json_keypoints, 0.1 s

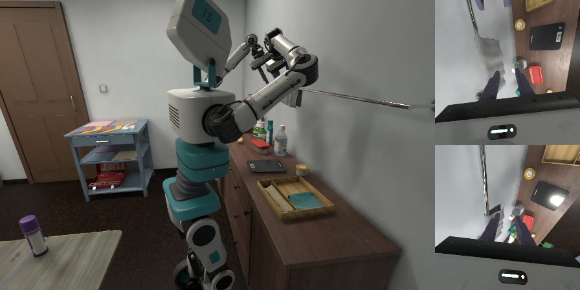R 534 42 504, 56 20 -80, -82 27 -51, 43. L 571 206 509, 48 -16 -86, -83 24 -51, 43. Base. Camera -234 -806 588, 38 86 -35, 91 -41 -2
{"right": {"points": [466.7, 17.5, 600.6, 560.2, 33.0, 520.5, 508.7, 50.0, 488.5]}, "left": {"points": [512.7, 224.8, 612.6, 544.9, 213.4, 493.4, 596.8, 198.7, 525.3]}, "base": [0.0, 0.0, 0.000]}

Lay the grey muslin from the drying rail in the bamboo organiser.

{"right": {"points": [495.8, 24.0, 608.7, 589.1, 44.0, 529.5, 537.2, 59.8, 497.4]}, "left": {"points": [543.6, 232.8, 620.6, 576.8, 224.4, 501.4, 628.4, 208.8, 533.3]}}
